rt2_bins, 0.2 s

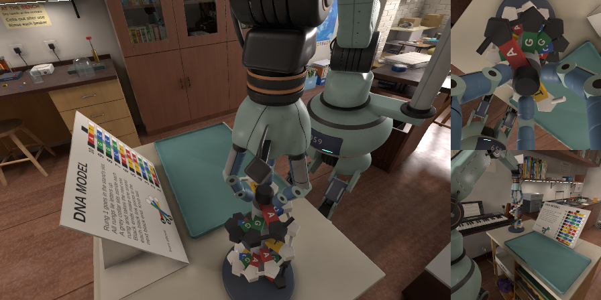R 569 152 276, 0 0 -100, 4 -100 0, 33, tips 0 -24 147, 22 12 147, -21 12 147. Base. Camera 754 290 520, -51 -62 -60, -75 66 -5

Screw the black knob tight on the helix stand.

0 128 128 128 128 128 209 195 128 128 128 128 128 128 127 128 128 128 128 128
